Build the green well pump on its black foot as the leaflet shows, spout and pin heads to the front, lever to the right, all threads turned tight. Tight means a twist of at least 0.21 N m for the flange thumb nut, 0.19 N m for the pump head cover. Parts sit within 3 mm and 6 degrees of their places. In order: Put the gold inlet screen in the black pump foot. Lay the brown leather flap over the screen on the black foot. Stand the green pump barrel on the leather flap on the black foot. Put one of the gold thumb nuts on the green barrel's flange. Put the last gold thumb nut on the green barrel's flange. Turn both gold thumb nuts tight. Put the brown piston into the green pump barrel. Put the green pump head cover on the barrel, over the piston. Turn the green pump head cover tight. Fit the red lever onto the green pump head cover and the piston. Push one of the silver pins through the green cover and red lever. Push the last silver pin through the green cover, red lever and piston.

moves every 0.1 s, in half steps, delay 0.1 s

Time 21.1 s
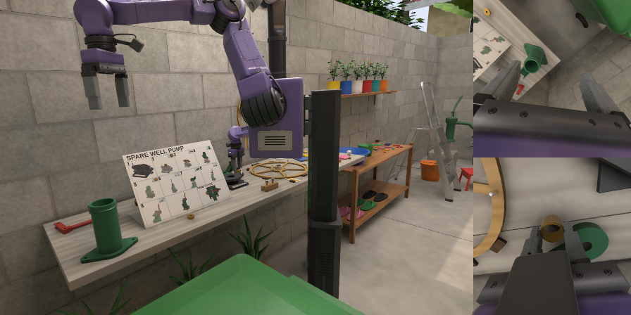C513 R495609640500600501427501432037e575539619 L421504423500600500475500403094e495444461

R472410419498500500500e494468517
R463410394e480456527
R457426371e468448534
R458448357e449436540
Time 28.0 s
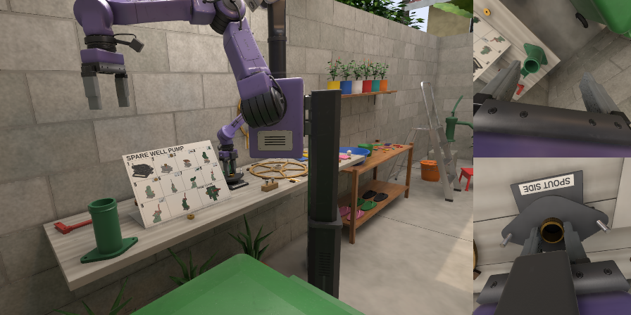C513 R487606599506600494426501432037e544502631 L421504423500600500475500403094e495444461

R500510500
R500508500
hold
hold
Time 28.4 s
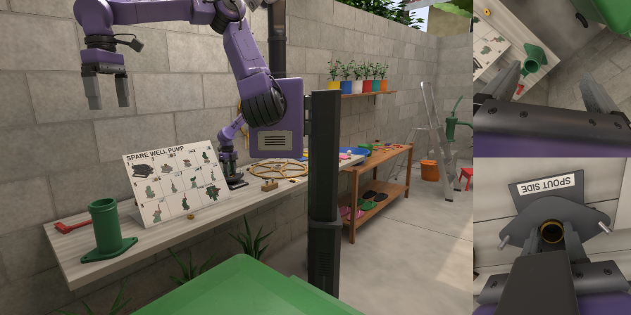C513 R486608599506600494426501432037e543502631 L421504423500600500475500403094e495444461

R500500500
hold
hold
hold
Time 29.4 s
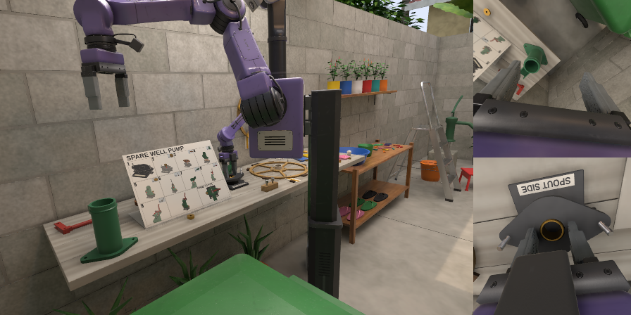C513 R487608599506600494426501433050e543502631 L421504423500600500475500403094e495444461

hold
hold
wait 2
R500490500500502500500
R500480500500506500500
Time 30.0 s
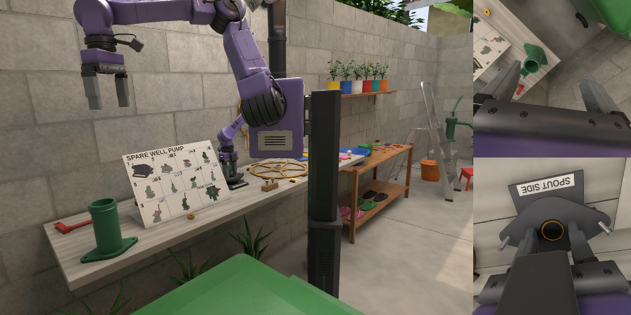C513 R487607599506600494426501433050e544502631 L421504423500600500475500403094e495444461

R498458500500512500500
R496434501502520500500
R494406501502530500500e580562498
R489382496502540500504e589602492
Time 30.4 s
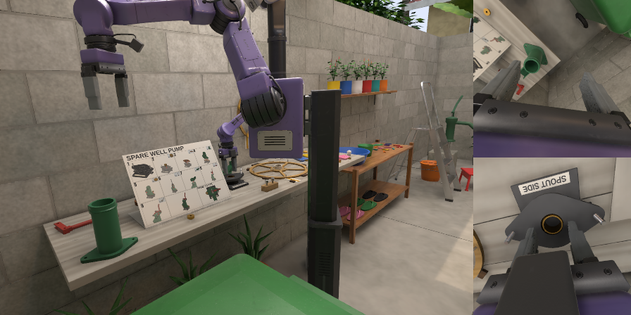C513 R486599599505600495420501440050e552504631 L420505423500600500475500403094e495444461

R480364496500558500500e567588493
R469356500502576500500
R456360503502598498500
R442370502504616499500
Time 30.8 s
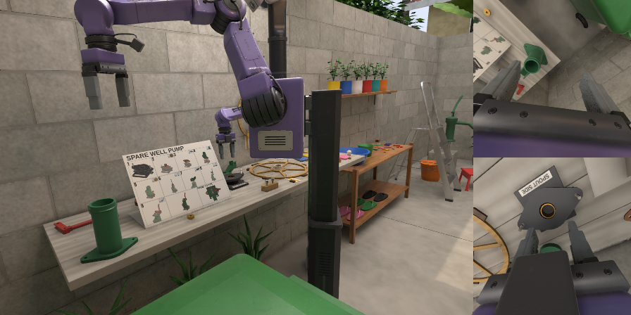C513 R483580599503600493406500467054e560515630 L421504423500600500475500403094e495444461

R429390500504630499500
R416410499504636499500e426378495
R407436497504638499500
R397458495502640498500
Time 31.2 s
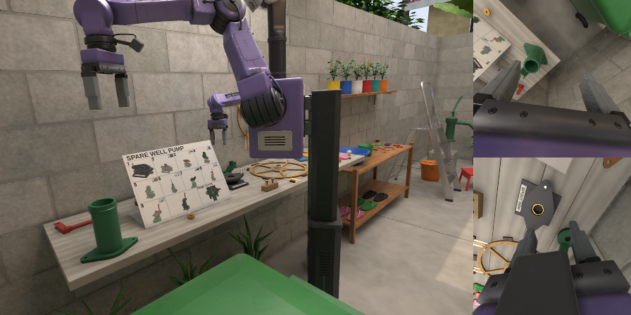C513 R470562599499600496410501543054e549496630 L421504423500600500475500403094e495444461

R389482493502640498500
R383502492502640500500
R380524489504640499500
R378540485504640499500
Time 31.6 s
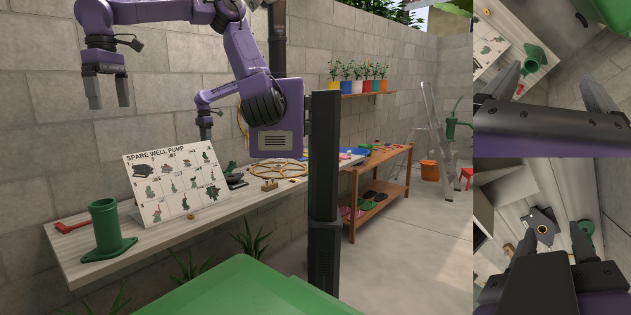C513 R452560598499600499465501594054e529478621 L421505423500600500475500403094e495444461

R380558479502640498500e354472417
R381574473502636500500e358500416
R384592468500628500500e362530416
R390606461500612500500
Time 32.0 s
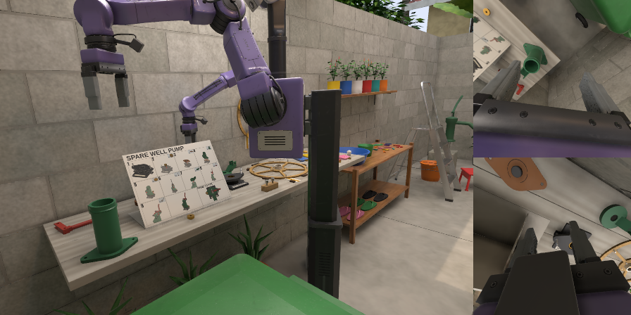C513 R434570594500600501538499592054e506475608 L421505423500600500475500403094e495444461

R398620452500588500500
R407630446500564502500
R424636443500538502500
R440634447
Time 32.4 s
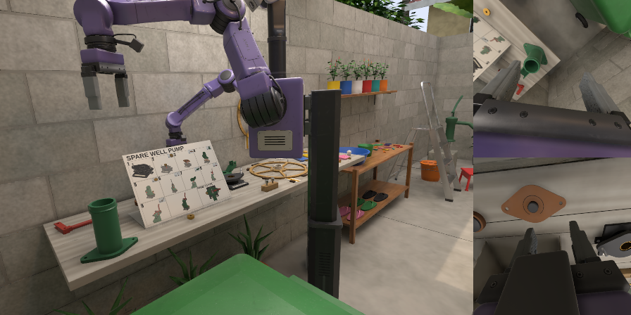C513 R418589586501600500572499569054e487488594 L420505423500600500475500403094e495444461

R459622459e450604453
R475604472e468590467
R488580487e484566480
R496556497e493546493
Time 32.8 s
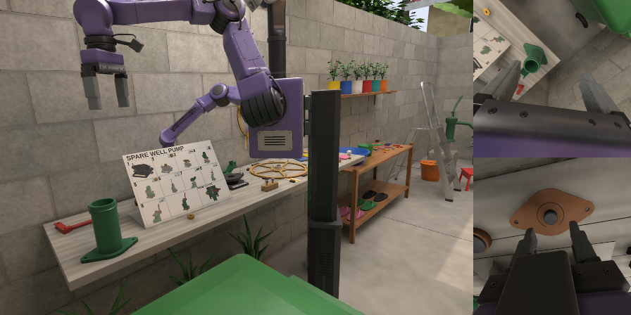C513 R412607580501600500574499567054e480503587 L420505423500600500475500403094e495444461

Re497522495
R502514502
hold
hold
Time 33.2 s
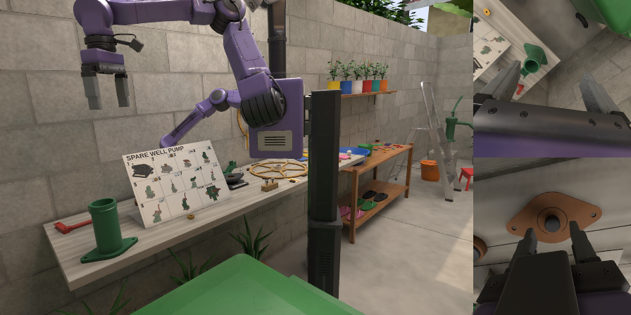C513 R412610580501600500574499567054e480506587 L421504423500600500475500403094e495444461

hold
R500504500
R500508500
R502518500500502500500
R502524500
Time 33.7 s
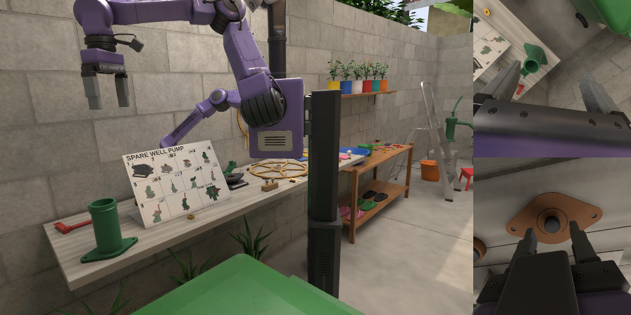C513 R412611580500600500574499567054e480507587 L421504423500600500475500403094e495444461

R502530500
R500530500
R500526500
R500520500
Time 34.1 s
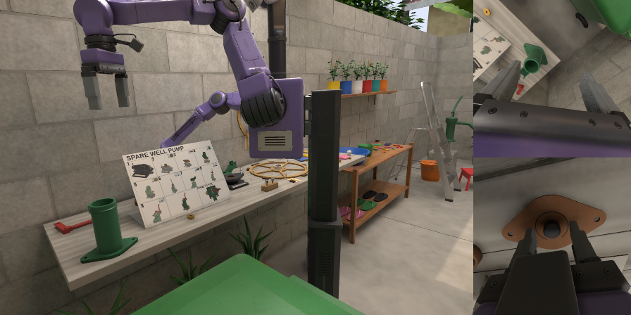C513 R413616580501600500575499566054e479511585 L421505423500600500475500403094e495444461

R500512500
hold
hold
hold
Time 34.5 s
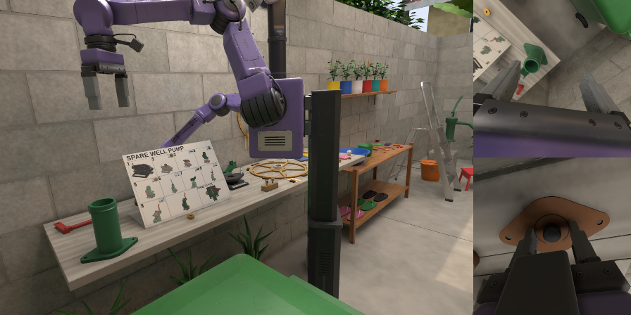C513 R413618580501600500575499566054e479512585 L421505423500600500475500403094e495444461

R500500500500500500460
R500500500500500500460
R500500500500500500460
R500500500500500500484
hold
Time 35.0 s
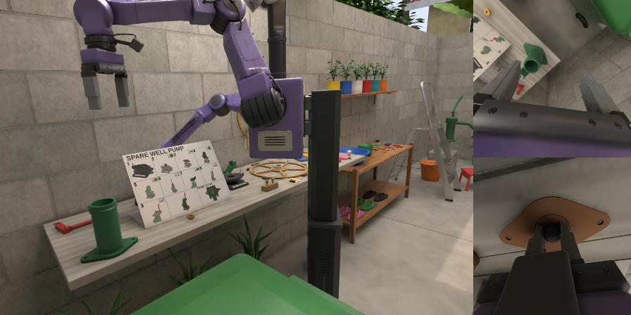C513 R413618580501600500575499566027e479512585 L421505423500600500475500403094e495444461

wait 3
R500492500500498500500
R500484502500494500500
R505470505500488502500
R512456509500482500500
R530444523500474500500e524438544
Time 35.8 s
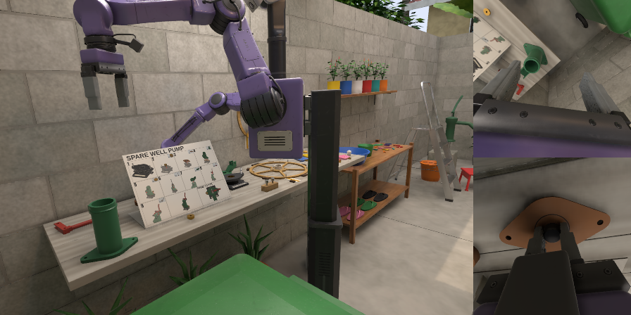C513 R413615581500600500571500570027e480509587 L420505423500600500475500403094e495444461

R551434539500466500500e540426565
R580432557500456500500
R603432572500442500500
R622430582500424498500
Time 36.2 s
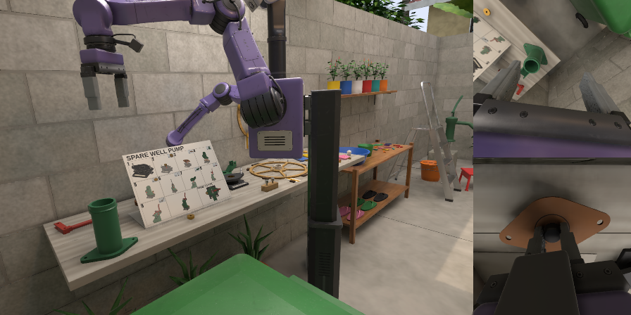C513 R423604589499600501554500584027e488496598 L420505423500600500475500403094e495444461

R630430584500408498500
R631428578500392498500e635450606
R627430569500380498500e649470600
R619432557500372498500e653492591
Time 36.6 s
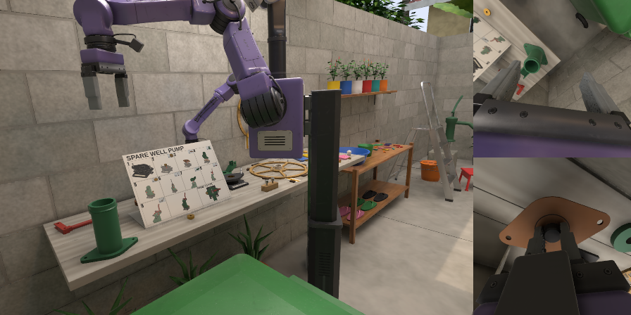C513 R441595600499600501512499599027e502487611 L420505423500600500475500403094e495444461

R609438547500368498500
R597446532500366498500
R590454521500366498500e629536549
R580464508500364498500
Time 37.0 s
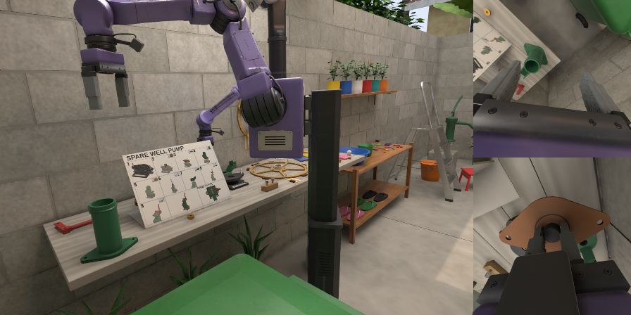C513 R459584608499600500437499578027e531487626 L421504423500600500475500403094e495444461

R574474499502364498500
R568488489502364498500
R565500481502364498500e582574517
R567514473500366498500e577586512
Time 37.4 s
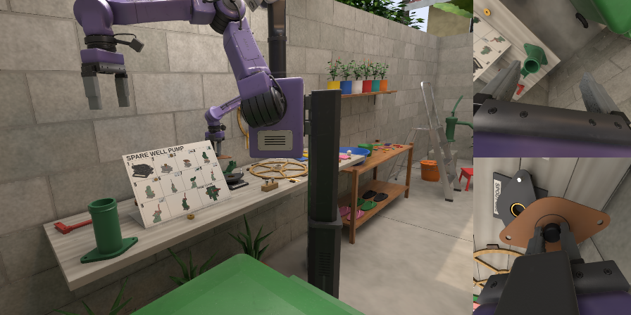C513 R470581607499600500401499515027e546496630 L421504423500600500475500403094e495444461

R566528469500370500500
R566544469500384500500
R562556468500402500500
R553562470500430500500
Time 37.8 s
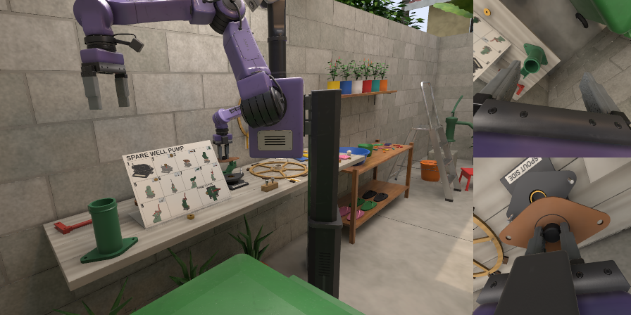C513 R481587602499600500413499451027e558511630 L421504423500600500475500403094e495444461

R544560476500454500500
R528548485500474500500
R516534491
R507518497
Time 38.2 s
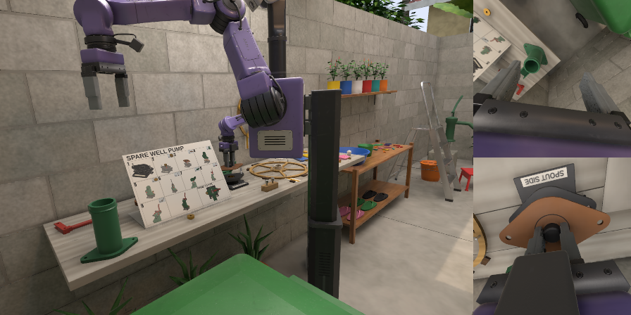C513 R486595599499600500425499434027e562517629 L421504423500600500475500403094e495444461

hold
R500502500
hold
hold
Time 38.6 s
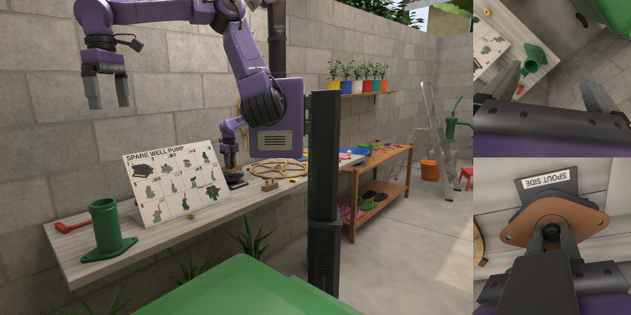C513 R487596599499600500425499433027e561517629 L421504423500600500475500403094e495444461

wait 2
R500502500
R500506498
R500510498
R500512498502500500500
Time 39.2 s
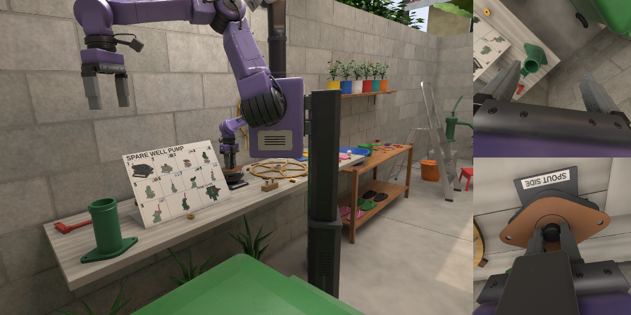C513 R487597599499600500425499433027e561516629 L421504423500600500475500403094e495444461

R500512500
R500512500
R500512500
R500514500
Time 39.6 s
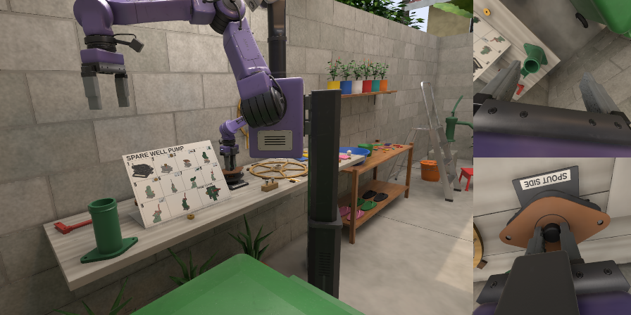C513 R487599599499600500425500434027e558513630 L421504423500600500475500403094e495444461

R500514498
R500514498
R498512498
R500512500
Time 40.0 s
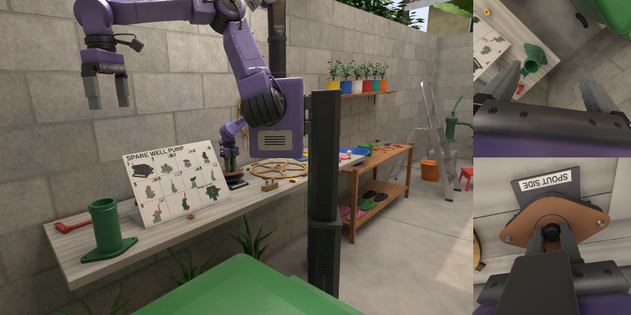C513 R487602599499600500425500433027e555510631 L421504423500600500475500403094e495444461

R500512500
R500514500
R500514500
R500514500
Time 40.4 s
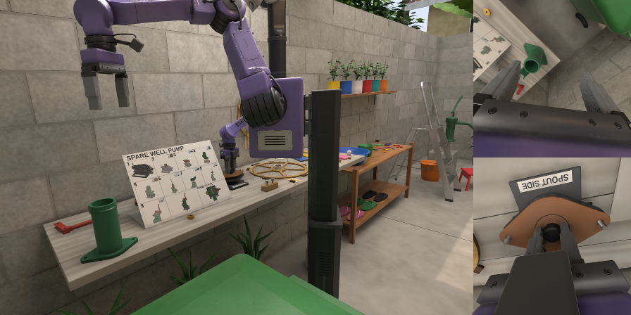C513 R487604599499600500425500434027e552507631 L421504423500600500475500403094e495444461

R498512500
R500512500
R500510500
hold
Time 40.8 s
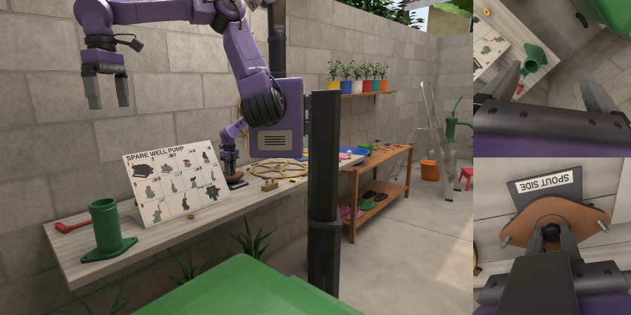C513 R487606599499600500425500433027e550506631 L421504423500600500475500403094e495444461

hold
hold
R500502500500502500517
hold
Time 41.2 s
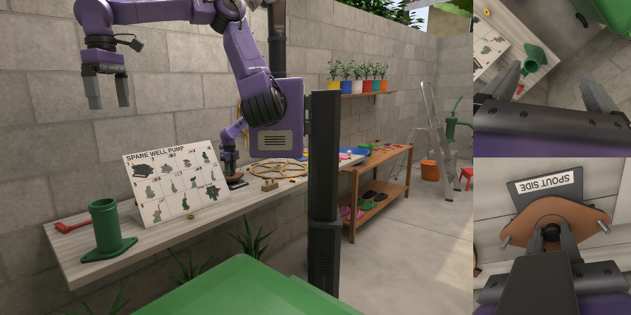C513 R487606599499600500425500433027e550505631 L421504423500600500475500403094e495444461

hold
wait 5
L496508497500496500500
L493520494500486500500e493502494
L486540489500476502500e486502487
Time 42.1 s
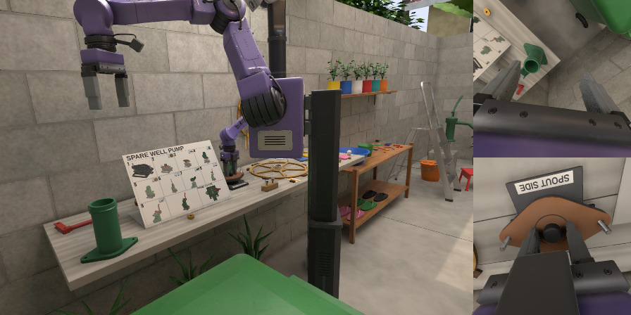C513 R487606599499600500425500434044e549505631 L420505423500600500476500403094e495444461

L479558483500464502500e481502482
L474578478499454504500e472504476
Re496494499 L471598474497442505500e467504473
L471616472496434507500e462508468
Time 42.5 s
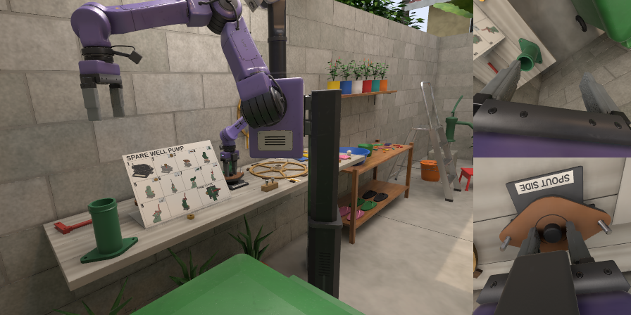C513 R487606599499600500425500434044e550506631 L417514420499600500496500400094e491444457

L474632468496426509500e455510462
L476644467496418511500e452514457
L480654467495414515500e447518452
L486662470494410517500e445522448
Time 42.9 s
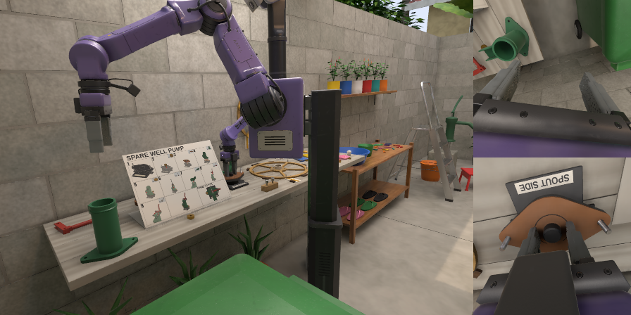C513 R487606599499600500425500434044e549505631 L413535415495600496536498407094e483446451

L491664474498408522500e444526444
L498662479500406529500e445530442
L504656489503406533500e447532440
L509648498509406537500e449536439
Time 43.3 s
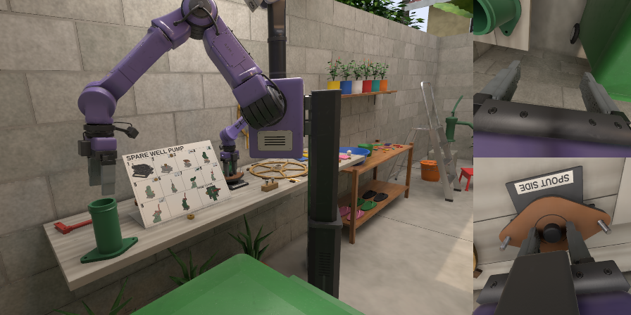C513 R486606599499600500425500434044e549505631 L411561411487599491576504435094e474451442

L514638511516408540500e452540437
L518624522522410541500e454544435
L520610531530412545500e458546436
L522594541536414544500e462548437
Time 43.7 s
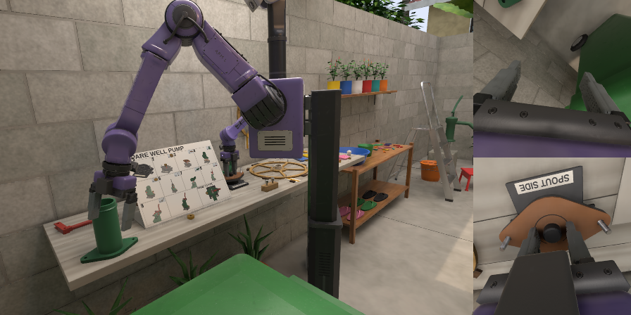C513 R487606599499600500425500434044e549505631 L413582412473595488595525481094e466458432

L525578548542418543500e467548440
L524560550546422542500e473548441
L523542548549426541500e477546444
L516526540549430539500e484540450
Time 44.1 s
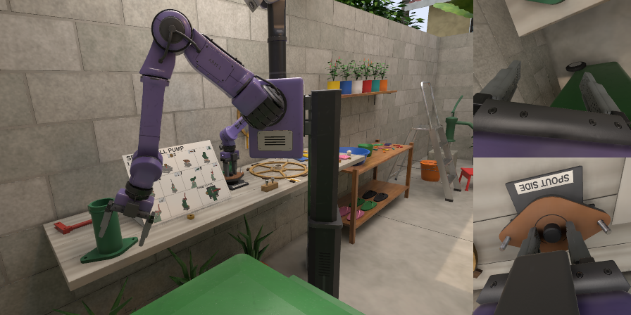C513 R486606599499600500425500434044e549505631 L417595420455589493584545530094e461465423

L509508524547432538500e489534455
L500496508542434535500e494526462
L495486497538440532500e499518467
L492484490531448527500e501514476
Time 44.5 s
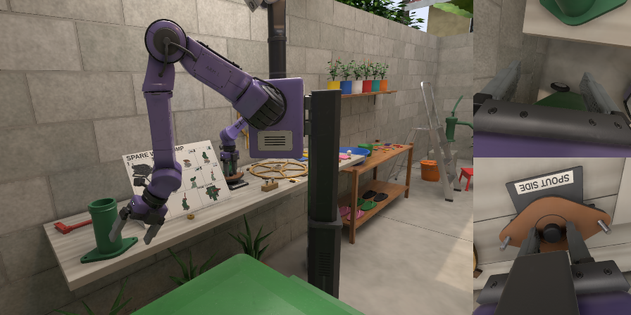C513 R487606599499600500425500434044e549505631 L418596424442581495559547565094e460469418

L492484488524460523500e502510482
L496488491517472516500e500506488
L497492493
hold
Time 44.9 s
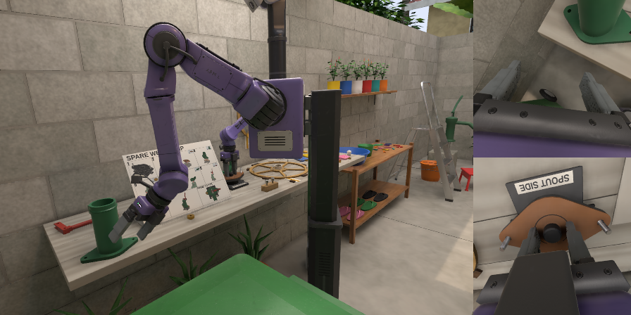C513 R487606599499600500425500434044e549505631 L417594422433573490533541585094e460471414

hold
hold
hold
R500490500498502500500 L498498512507498507500
R500478498494506499500 L492496527515496515500
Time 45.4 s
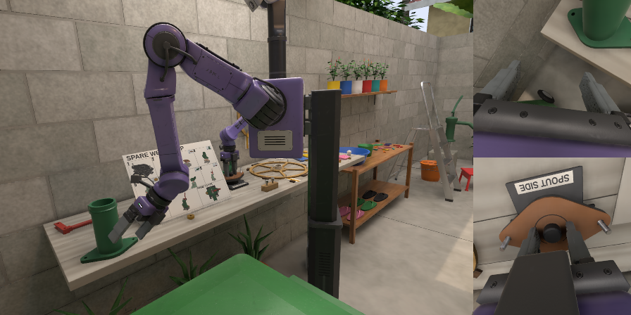C513 R487606599499600500425500434044e549505631 L417594422432573490531541586094e460471414

R501458496488512498500 L482492556529490526500
R504438493482518496500e591596486 L474488578541486539500
R510414492477524493500e599618474 L463484601553484550500e472586468
R517396495473526492500 L457484610560482557500e461606482
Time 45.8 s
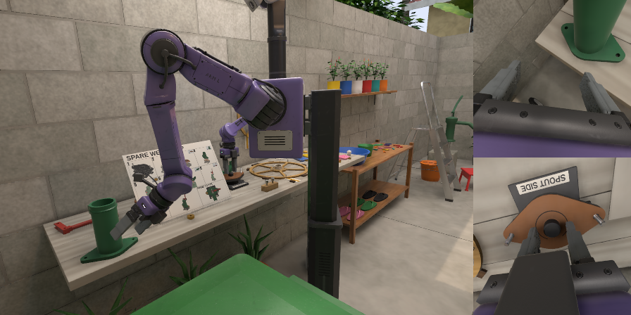C513 R486601598500600495421497438044e557512630 L415593429424565496523533591094e459476410

R524390501473526490500 L453486601559482553500e456600505
R526396501475524491500 L454490582550486545500e462592515
R524416501481520492500 L462496555535490530500e471560521
R520438500485514495500 L472500535519494518500e483540515
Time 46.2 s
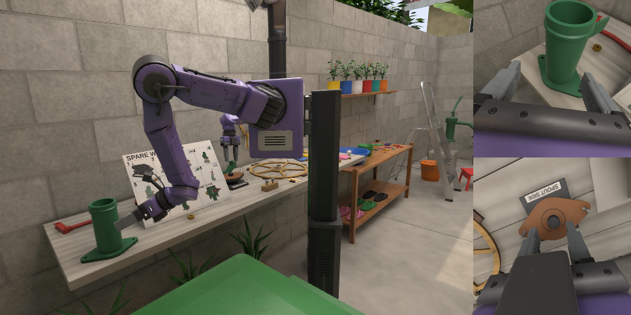C513 R490583598502598480413492452044e572527624 L407590445408539504507506600094e452493409

R512462500 L484502517509498508500e492520509
Le498512502
L497500504
hold
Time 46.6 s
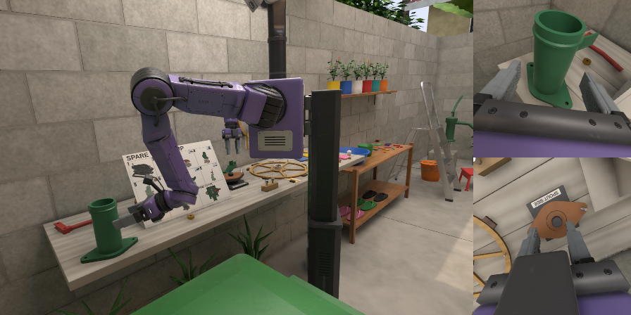C513 R492577598503597474410491457044e573528624 L404590449406534504505500600094e451496410

L498500500
hold
L498500500
L494500499
L486502499
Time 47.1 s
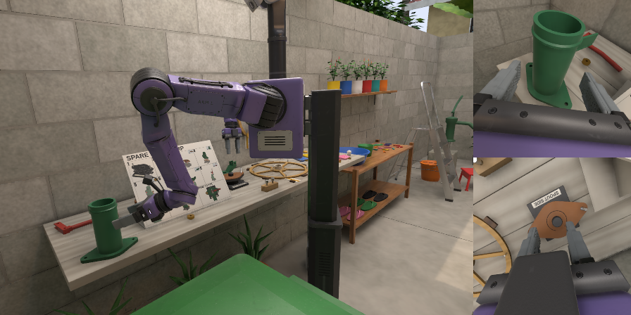C513 R492577598503597474410491457044e573528624 L404590449406534505505500600094e451496410

L478504499502500500500
L467508501
L459514502
L451516502
